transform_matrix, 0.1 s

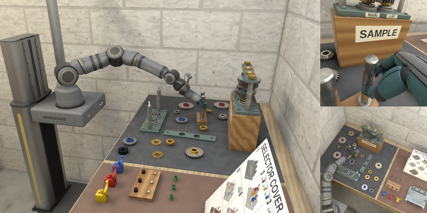R 733 105 916, 43 38 -82, 67 -75 0, 6, tips 12 25 104, 14 51 105, 5 37 55. Base. Camera 778 -1159 1478, -19 89 -41, 98 20 0
matrix: 0.610 0.665 0.430 0.733 0.546 -0.747 0.380 0.105 0.574 0.002 -0.819 0.916; gripper: 0.006; thumb: 0.012 0.025 0.104; index: 0.014 0.051 0.105; middle: 0.005 0.037 0.055
base: 0.000 0.000 0.000

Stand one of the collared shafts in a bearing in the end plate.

matrix: 0.615 0.659 0.433 0.727 0.541 -0.752 0.376 0.105 0.573 0.003 -0.819 0.943; gripper: 0.000; thumb: 0.015 0.048 0.095; index: 0.017 0.029 0.095; middle: 0.005 0.037 0.054
